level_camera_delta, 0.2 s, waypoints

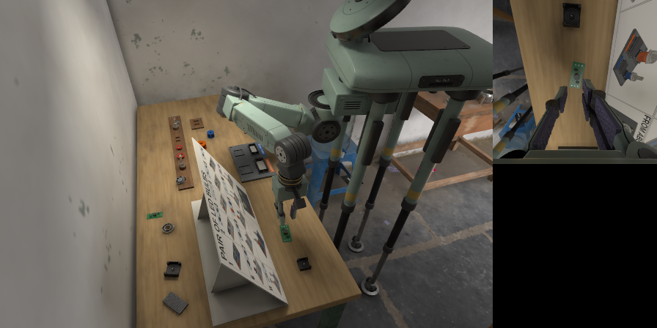R 99 701 581, 0 100 1, -97 1 -26, 26. Base. Camera 1657, -2 65 76, 100 3 0

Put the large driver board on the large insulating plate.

R504511478498492501500 B500500500
